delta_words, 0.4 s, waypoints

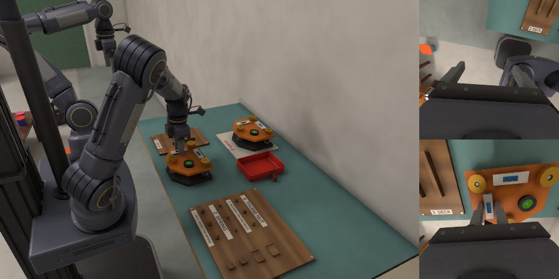R -101 599 862, 0 100 0, 45 0 -89, 26. L -398 387 1140, 0 100 0, 49 0 -87, 110. Base. Camera 663, 1 54 84, 100 -2 0

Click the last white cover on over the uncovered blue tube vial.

R left 1 up 8 tipaway 0 close 1 L right 0 B500500500
